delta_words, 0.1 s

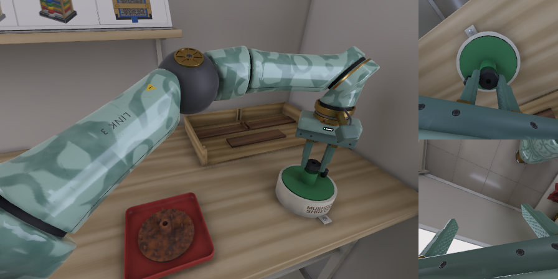R 524 187 -356, 0 100 0, -80 0 60, 110. L 248 305 368, 0 100 0, -90 0 43, 29. Base. Head 37 33. Camera 1295, 0 54 84, 100 0 0

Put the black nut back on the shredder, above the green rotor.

R right 0 L down 1 near 1 ccw 11 open 15 B500500500
